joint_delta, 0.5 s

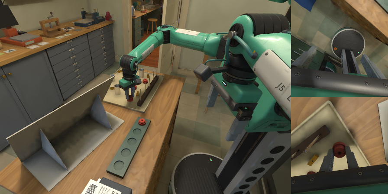R joints 88 49 -98 104 -93 80 -76, 576 -250 64, 0 1 -100, 76 65 1, 28. L joints 111 54 -72 136 124 -104 88, 333 208 330, 0 0 -100, 0 -100 0, 110. Torso joints 648. Base. Camera 556 487 614, -8 -80 -60, -100 7 3

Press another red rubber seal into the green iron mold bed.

R555469532553550564725472 L500500500499500500499500 B500500500
